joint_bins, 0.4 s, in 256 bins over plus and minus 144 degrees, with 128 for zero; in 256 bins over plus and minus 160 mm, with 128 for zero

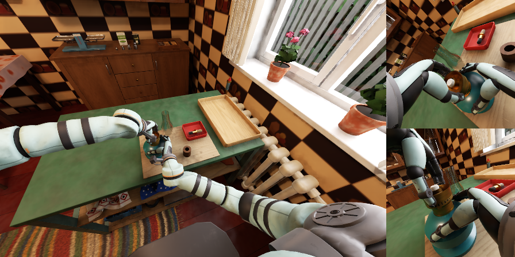R joints 26 12 -43 98 -26 -65 153, 538 -14 812, 69 61 -40, 69 -71 10, 81, tips 14 -14 102, 18 89 104, 4 90 105. L joints 89 39 -84 96 70 -63 78, 541 -9 866, 0 0 -100, -88 48 0, 51, tips 14 -8 104, 18 -72 105, 3 -72 105. Torso joints 205. Base. Camera 151 -38 1326, 62 -26 -74, -33 -94 5

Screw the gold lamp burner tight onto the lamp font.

128 128 128 128 128 128 128 240 128 128 128 128 128 128 127 127 128 128 128 128 128 128 128 128 172 136 145 131 127 113 129 127 120 129 128 128 128 128
